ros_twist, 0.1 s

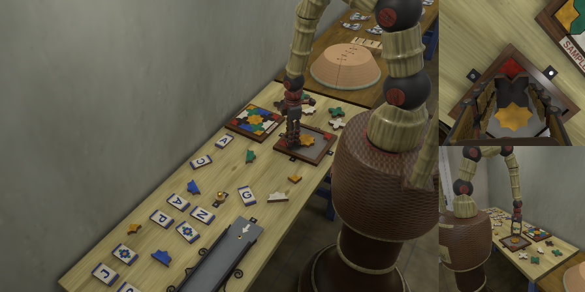R 379 -218 901, -1 0 -100, 42 -91 -1, 58. Base. Camera 252 1015 1963, 26 -70 -67, -96 -28 -8

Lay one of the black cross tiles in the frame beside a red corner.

twist: {linear: {x: 0.001, y: 0.000, z: -0.039}, angular: {x: 0.00, y: 0.00, z: 0.00}}
gripper: {position: 0.052}
cmd_vel: {linear: {x: 0.000, y: 0.000}, angular: {z: 0.00}}
